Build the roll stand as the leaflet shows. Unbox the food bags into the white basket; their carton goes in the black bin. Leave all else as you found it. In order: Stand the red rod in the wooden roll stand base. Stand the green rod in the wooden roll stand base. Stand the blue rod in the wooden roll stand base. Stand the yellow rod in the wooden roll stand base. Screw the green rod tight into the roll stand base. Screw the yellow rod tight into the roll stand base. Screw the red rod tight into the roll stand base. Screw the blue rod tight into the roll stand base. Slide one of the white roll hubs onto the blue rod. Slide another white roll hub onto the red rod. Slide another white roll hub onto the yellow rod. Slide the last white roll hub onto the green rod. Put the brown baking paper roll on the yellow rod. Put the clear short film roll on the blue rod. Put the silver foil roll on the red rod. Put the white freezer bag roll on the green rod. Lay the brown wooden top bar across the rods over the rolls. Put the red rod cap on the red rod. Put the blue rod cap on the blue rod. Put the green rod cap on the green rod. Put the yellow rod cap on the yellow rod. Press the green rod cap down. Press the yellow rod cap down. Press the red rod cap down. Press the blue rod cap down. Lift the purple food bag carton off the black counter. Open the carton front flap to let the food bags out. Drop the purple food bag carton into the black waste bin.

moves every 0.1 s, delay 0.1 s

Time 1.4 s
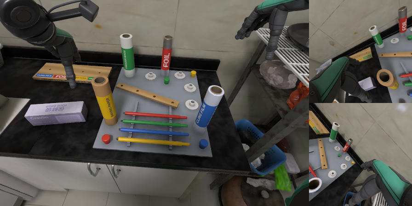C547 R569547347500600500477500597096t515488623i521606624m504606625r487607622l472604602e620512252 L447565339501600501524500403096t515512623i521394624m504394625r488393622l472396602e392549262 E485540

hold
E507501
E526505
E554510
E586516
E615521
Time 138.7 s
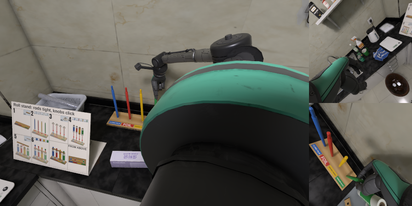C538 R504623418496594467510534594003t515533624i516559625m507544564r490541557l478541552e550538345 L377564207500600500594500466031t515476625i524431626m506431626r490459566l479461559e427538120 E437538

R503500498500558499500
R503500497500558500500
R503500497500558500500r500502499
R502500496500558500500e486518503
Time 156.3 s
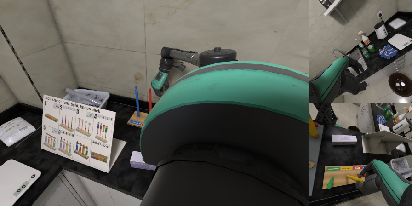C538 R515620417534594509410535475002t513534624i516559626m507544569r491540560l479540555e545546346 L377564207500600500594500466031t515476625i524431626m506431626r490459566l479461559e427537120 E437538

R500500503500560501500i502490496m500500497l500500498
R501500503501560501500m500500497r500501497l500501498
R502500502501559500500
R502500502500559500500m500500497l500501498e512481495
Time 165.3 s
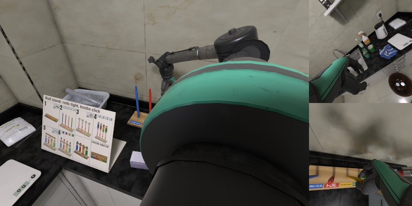C538 R516622417469594488587534536003t514534624i516560625m507545563r490542556l478542551e551537345 L377564207500600500594500466031t515476625i524431626m506431626r490459566l479461559e427537120 E437538

R499500497499560500500
R498500497499559500500
R498500497500558500500
R498500498500541500500
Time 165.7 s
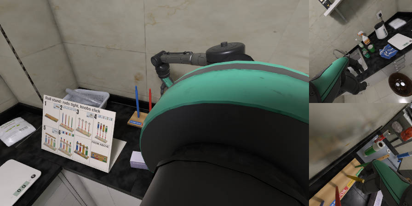C538 R516623417468594512589534468003t515535624i515561625m507545563r490542556l478542551e545547347 L377564207500600500594500466031t515476625i524431626m506431626r490459566l479461559e427537120 E437538

R499500499
hold
R500500500500500500500
hold
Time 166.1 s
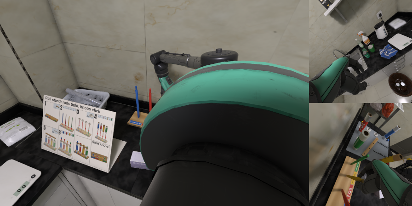C538 R516623416473594520577534446003t516535624i516560625m507545563r490542556l478542551e544548347 L377564207500600500594500466031t515476625i524431626m506431626r490459566l479461559e427537120 E437538

hold
hold
hold
R500500501500498501500t501506498i501493498
R500500501500496501500t500501500i500499500
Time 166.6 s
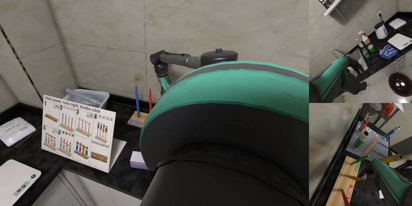C538 R516623416472594520578534448004t516534624i515561625m507545563r490542556l478542551e544548347 L377564207500600500594500466031t515476625i524431626m506431626r490459566l479461559e427537120 E437538

R500500501500489500500t500499500i500501500
R501500502500480500500t500499500i500501500
R501500503500464500500t500498500i500501500
R501500504500449500500t500497500i500502500
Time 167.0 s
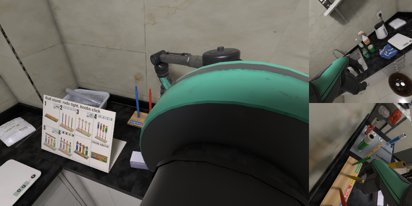C538 R516623417468594511590534472006t516533625i515563626m507545563r490542556l478542551e546545346 L377564207500600500594500466031t515476625i524431626m506431626r490459566l479461559e427537120 E437538

R500500504500441499500t500497500i500503500
R499500503500439499500i500502499
R499500502500439500500t500498500m500500502r500499502l500499502
R498499502500439500500m500499506r500499504l501497503
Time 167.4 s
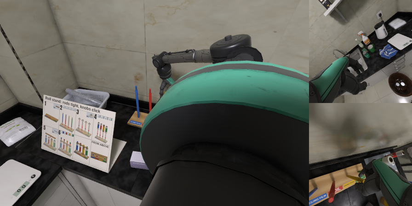C538 R516623417471594483581534549011t516530625i515565625m507545563r490542557l478541551e551536345 L377564207500600500594500466031t515476625i524431626m506431626r490459566l479461559e427537120 E437538

R497499502500439500500m500498507l501498505
R497499502500439499500m500499504r500499506
R497500502500440500500m500500502l500500502
R497500501500441500500m500500502r500499504l500500502
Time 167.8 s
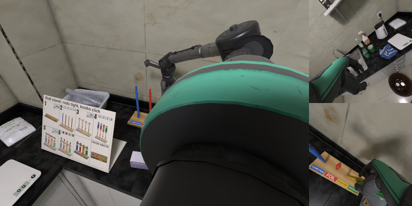C538 R515623417498594466506534594011t516529624i515566625m507544570r490540564l479539556e553532344 L377564207500600500594500466031t515476625i524431626m506431626r490459566l479461559e427537120 E437538

R497499500500441500500
R497499499500441500500m500500502l500500502
R497500498500441500500m500500502
R497500497500441500500m500500502l500500502
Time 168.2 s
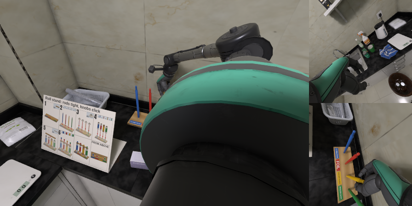C538 R515623417522594473443535574011t516529624i515566625m507543572r490540565l478539558e553535344 L377564207500600500594500466031t515476625i524431626m506431626r490459566l479461559e427537120 E437538

R498500497501440500500m500500502
R499500497501439500500
R500500496500438500500
R500500496500438500500
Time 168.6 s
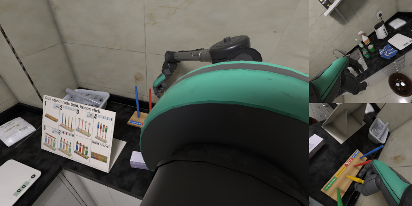C538 R515623417535594502406535495011t516529624i515566625m507543574r490540566l478539560e548542346 L377564207500600500594500466031t515476625i524431626m506431626r490459566l479461559e427537120 E437538

R501500497500438500500
R502500497500439499500
R502500497500439499500
R503499498500439499500
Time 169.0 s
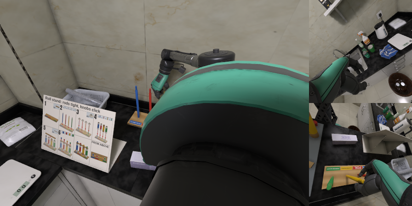C538 R515623416521594528443535425011t516529624i515566625m507543574r490540566l478539560e541550347 L377564207500600500594500466031t515476625i524431626m506431626r490459566l479461559e427537120 E437538

R504499498500438499500
R505500499501439499500
R503500499500456499500
R502500500500479499500
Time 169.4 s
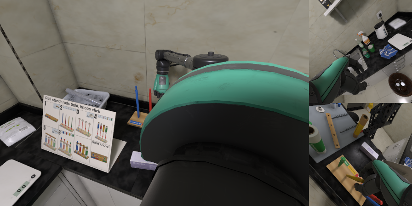C538 R516623416499594535503535406011t516529624i515566625m507543574r490540566l478539560e539551348 L377564207500600500594500466031t515476625i524431626m506431626r490459566l479461559e427537120 E437538

hold
hold
R500499500500501500500t500501500i500501501
Rt500505500i500497501
R500499499500502500500i500496500
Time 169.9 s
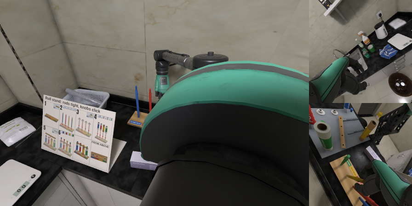C538 R516623416498594535507535407009t516530625i515566626m507543574r490540566l478539560e539551348 L377564207500600500594500466031t515476625i524431626m506431626r490459566l479461559e427537120 E437538

R500500499500503500500t499505500i500494500
R500500500500504500500t499500500i500494500
R499500500500507500500i501494500
R498500500500518500500t501504499i501497499
